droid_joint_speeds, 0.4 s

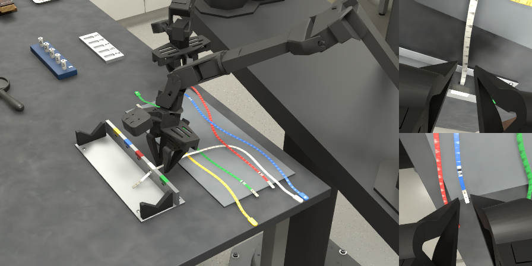R joints 51 31 93 0 56 129, 345 -118 35, 0 0 -100, 98 20 0, 16. L joints 39 42 76 -14 55 62, 506 166 27, 23 6 -97, -28 96 0, 24. Camera 842 1137 859, -32 -74 -59, -92 39 1

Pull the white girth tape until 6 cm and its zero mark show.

[0.00, 0.00, 0.00, 0.00, 0.00, 0.00, 0.75, 0.06, -0.01, 0.02, -0.02, 0.02, 0.11, 1.00]
